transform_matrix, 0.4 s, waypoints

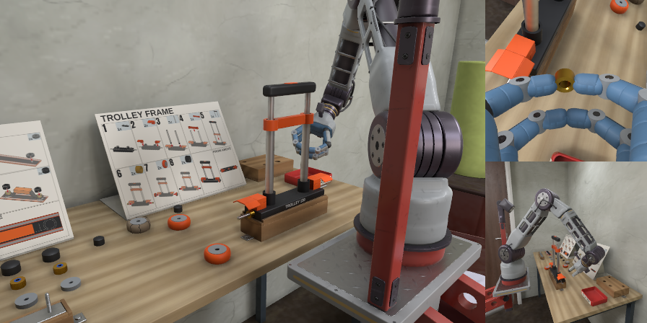R 690 -173 136, -11 75 -66, 92 32 21, 12, tips 18 -15 130, 18 14 131, -18 6 130, -18 -6 130. Base. Camera 14 660 426, 72 -63 -28, -66 -75 0
matrix: -0.370 0.922 -0.113 0.690 0.582 0.325 0.746 -0.173 0.725 0.210 -0.656 0.136; gripper: 0.012; thumb: 0.018 -0.015 0.130; index: 0.018 0.014 0.131; middle: -0.018 0.006 0.130; ring: -0.018 -0.006 0.130
base: 0.000 0.000 0.000

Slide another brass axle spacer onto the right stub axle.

matrix: -0.044 0.998 -0.036 0.615 0.331 0.049 0.942 -0.214 0.943 0.029 -0.333 0.049; gripper: 0.000; thumb: 0.018 -0.010 0.128; index: 0.018 0.004 0.126; middle: -0.018 -0.001 0.126; ring: -0.018 0.001 0.126
